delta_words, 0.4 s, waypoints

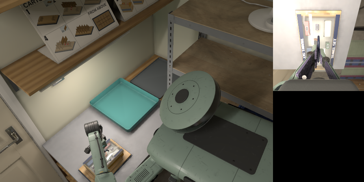R -300 1186 676, 1 100 0, 75 -1 -66, 6. Base. Camera 1300, -6 71 70, 100 9 0

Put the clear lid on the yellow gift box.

R down 6 tipaway 0 close 5 B500500500
